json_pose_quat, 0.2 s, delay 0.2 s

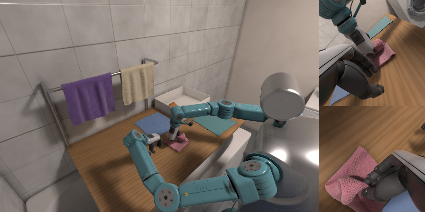R 578 69 54, 15 -61 -78, 8 79 -61, 4, tips 13 30 125, 22 49 125, 5 50 125. L 570 257 97, 2 -22 -97, -10 97 -22, 30, tips 15 -24 125, 21 -69 126, 4 -69 126. Base. Camera 99 693 762, 61 -60 -51, -71 -71 -1
{"right": {"position": [0.578, 0.069, 0.054], "rotation": [0.086, 0.013, 0.942, -0.324], "gripper": 0.004, "thumb": [0.013, 0.030, 0.125], "index": [0.022, 0.049, 0.125], "middle": [0.005, 0.050, 0.125]}, "left": {"position": [0.570, 0.257, 0.097], "rotation": [0.006, -0.052, 0.992, -0.113], "gripper": 0.030, "thumb": [0.015, -0.024, 0.125], "index": [0.021, -0.069, 0.126], "middle": [0.004, -0.069, 0.126]}, "base": [0.000, 0.000, 0.000]}

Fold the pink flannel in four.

{"right": {"position": [0.579, 0.084, 0.048], "rotation": [0.088, 0.016, 0.947, -0.308], "gripper": 0.000, "thumb": [0.016, 0.044, 0.121], "index": [0.020, 0.043, 0.123], "middle": [0.005, 0.046, 0.123]}, "left": {"position": [0.570, 0.256, 0.098], "thumb": [0.015, -0.023, 0.124], "middle": [0.004, -0.070, 0.125]}}
